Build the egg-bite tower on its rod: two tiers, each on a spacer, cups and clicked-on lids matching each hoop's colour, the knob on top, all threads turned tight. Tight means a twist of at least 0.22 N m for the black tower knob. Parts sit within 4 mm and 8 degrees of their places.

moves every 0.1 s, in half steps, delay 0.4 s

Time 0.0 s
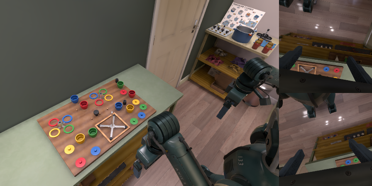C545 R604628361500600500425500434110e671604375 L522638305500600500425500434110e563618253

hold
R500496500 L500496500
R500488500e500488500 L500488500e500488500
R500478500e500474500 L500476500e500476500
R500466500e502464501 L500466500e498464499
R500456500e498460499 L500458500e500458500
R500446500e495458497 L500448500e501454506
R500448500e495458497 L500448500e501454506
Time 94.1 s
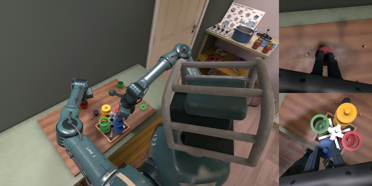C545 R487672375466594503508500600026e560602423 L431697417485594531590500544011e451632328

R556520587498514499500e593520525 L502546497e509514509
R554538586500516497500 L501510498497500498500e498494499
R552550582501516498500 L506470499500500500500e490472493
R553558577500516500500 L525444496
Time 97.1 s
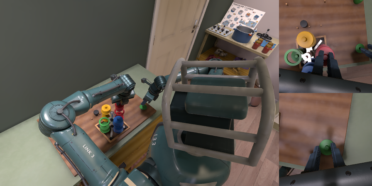C545 R525698425469594514541500591026e613623429 L488666393485594531590500544011e451600318

R500512500e502510501
R500506500
hold
R500500500
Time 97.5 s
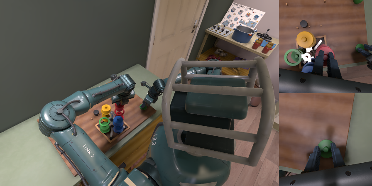C545 R525705425469594514541500591026e611625430 L488666393485594531590500543011e451600318

R500500500500500500479
hold
hold
hold
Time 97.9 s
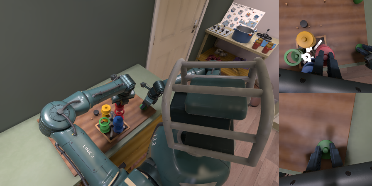C545 R525706425469594514541500591021e611626430 L488666393485594531590500543011e451600318

hold
hold
hold
hold
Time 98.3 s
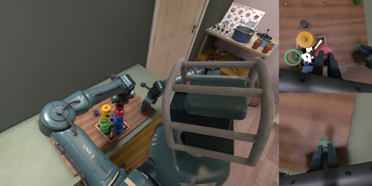C545 R525706425469594514541500591011e611626430 L488666393485594531590500543011e451600318

R500490500
R500474500
R489462512
R470458535
R452460557
R439464572
R433470580e437480512
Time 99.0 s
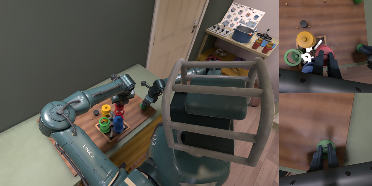C545 R524701426469594514541500591011e612625429 L488666393485594531590500543011e451600318

R432478581
R431484583 L500506500
R431492583 L500516500
R432498581 L500526500
